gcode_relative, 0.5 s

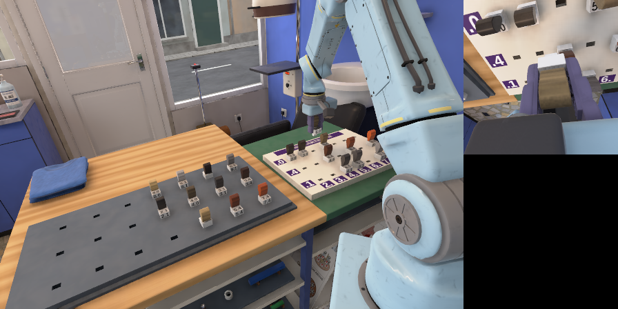R 304 -454 127, 1 0 -100, -66 -75 0, 25. Base. Camera 178 362 495, 41 -78 -48, -91 -41 -10

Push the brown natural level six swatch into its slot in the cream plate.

G91 G1 X-50.7 Y-96.9 Z-12.2 A0.2 B0.0 C-0.4 S0.0
